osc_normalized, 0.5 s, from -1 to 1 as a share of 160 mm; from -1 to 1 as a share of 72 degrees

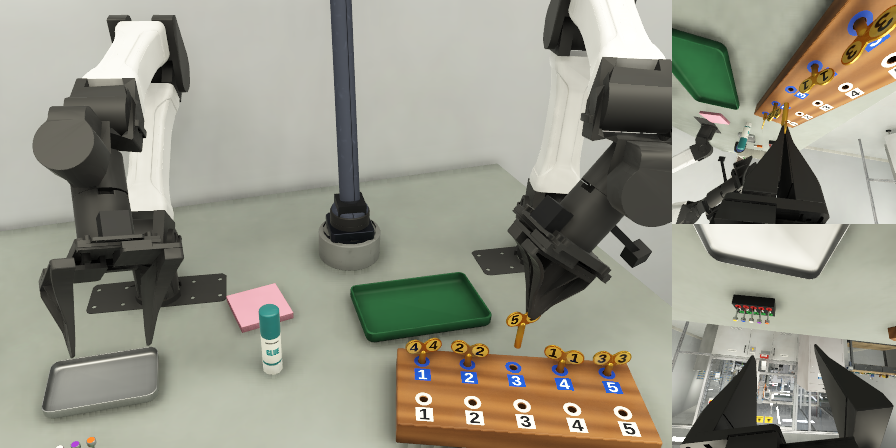R 293 -313 118, 75 12 -65, -35 90 -24, 75. L 313 160 116, 6 -58 -81, 99 11 -1, 1. Camera 805 -154 557, -84 14 -52, 16 99 0

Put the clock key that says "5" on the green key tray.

[0.000, 0.000, 0.000, 0.000, 0.000, 0.000, -1.00, 0.004, -0.001, 0.090, 0.000, 0.000, 0.002, 1.00]
